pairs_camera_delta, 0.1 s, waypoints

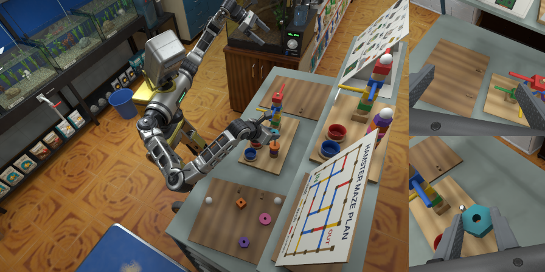R 275 -12 985, 74 4 67, 52 59 -62, 35. L 276 -464 1140, 81 54 22, -34 75 -57, 110. Base. Camera 1010, -16 -64 -75

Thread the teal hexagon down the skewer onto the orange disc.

R: position x=+0 y=+0 z=+0 rotation rx=+0.1 ry=+0.3 rz=+0.3 grip=-10 | L: position x=+0 y=+0 z=+0 rotation rx=+0.3 ry=+0.3 rz=+0.7 | base forward=+0 left=+0 turn_left=+0.0
